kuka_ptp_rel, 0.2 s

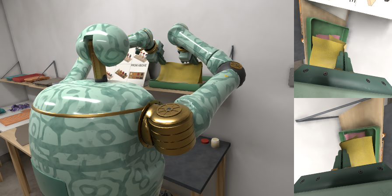R joints 106 13 -62 85 95 -126 14, 598 -57 490, 76 -1 -65, -65 1 -76, 2. L joints 130 30 -96 93 103 -92 3, 598 132 489, 76 1 -65, 65 0 76, 2. Torso joints 365. Base. Camera -308 -470 613, 74 61 -28, 61 -79 -9

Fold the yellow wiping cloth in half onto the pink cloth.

R: PTP_REL {A1 -1.78, A2 -2.36, A3 1.97, A4 -6.78, A5 -2.09, A6 1.73, A7 -5.43}
R: GRIP(0.0)
L: PTP_REL {A1 -2.39, A2 -2.80, A3 0.17, A4 -6.97, A5 1.59, A6 0.34, A7 -4.73}
L: GRIP(0.0)
